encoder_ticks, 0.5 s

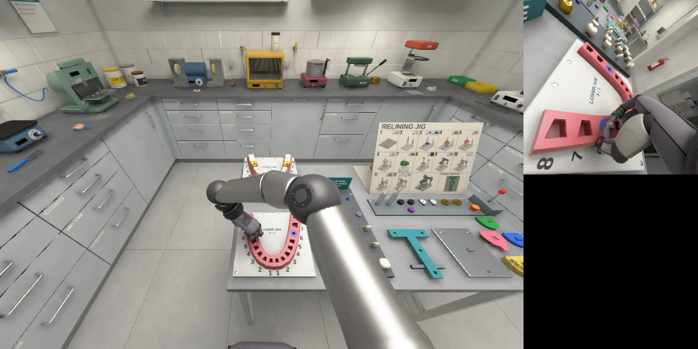R joints 109 -11 48 70 128 95 0, 441 40 12, 0 0 -100, -46 -89 0, 4, tips 16 26 90, 15 47 92, 6 37 53, -9 36 47. Torso joints 763. Base. Camera 136 1 566, 74 1 -67, 2 -100 0
3284,1925,2594,2842,3510,3129,2043,4,16,26,90,15,47,92,6,37,53,-9,36,47,763,0,0,2048

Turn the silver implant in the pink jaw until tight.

3290,1927,2598,2848,3510,3130,2042,5,17,24,90,16,49,92,6,37,53,-9,36,47,763,0,0,2048
